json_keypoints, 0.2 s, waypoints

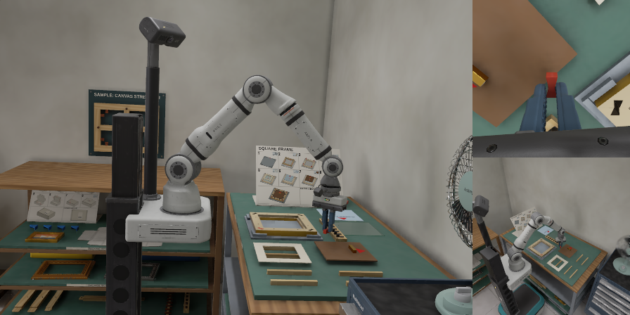R 582 -147 85, 1 -1 -100, -77 64 -1, 10. Base. Camera 115 -1639 567, 8 98 -16, 100 -8 5
{"arm": {"points": [581.3, -145.7, 204.6, 594.1, -156.4, 84.8, 570.8, -137.0, 84.4]}, "base": [0.0, 0.0, 0.000]}

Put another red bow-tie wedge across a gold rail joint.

{"arm": {"points": [565.2, -85.5, 204.6, 573.1, -93.6, 84.7, 558.4, -79.6, 84.6]}, "base": [-0.2, 0.0, 0.000]}
